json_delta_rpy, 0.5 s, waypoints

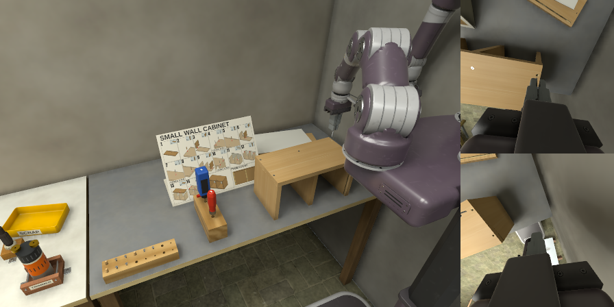R 384 -274 1123, -1 0 -100, -20 -98 0, 0. L 497 -91 1059, 0 0 -100, 1 -100 0, 6. Base. Camera -327 683 1659, 77 -29 -57, -36 -93 -2

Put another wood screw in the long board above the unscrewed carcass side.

{"right": {"position": {"x": 0.0, "y": -0.1, "z": 0.0}}, "left": {"position": {"x": -0.9, "y": -1.2, "z": -22.2}, "rotation": {"roll": -0.1, "pitch": -0.1, "yaw": 0.0}, "grip": 0.00}, "base": {"forward": 0.0, "left": -0.1, "turn_left": 0.0}}
